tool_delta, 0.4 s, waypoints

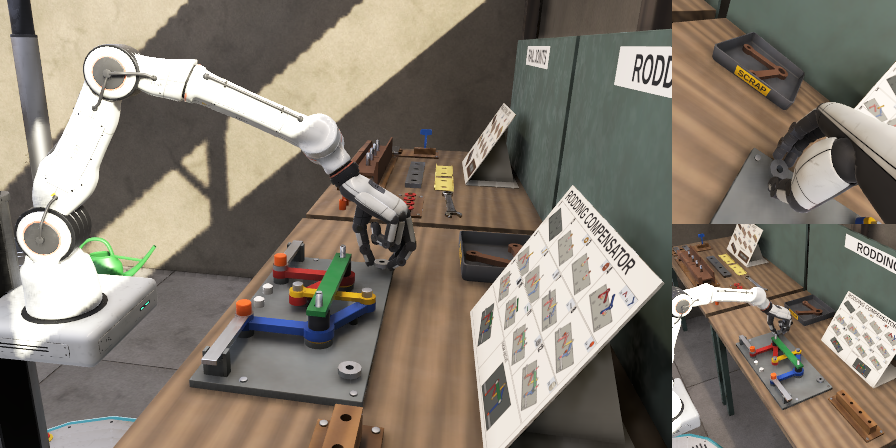R 106 443 1124, 0 100 0, 98 0 -19, 27, tips 22 43 176, 33 91 178, 9 91 178, -14 57 88, -30 57 79. Base. Camera 1341, 1 31 95, 100 -2 0

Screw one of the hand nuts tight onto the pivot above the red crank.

R493495430500500500485t502518495i499492497m499491496r499501494l500501495
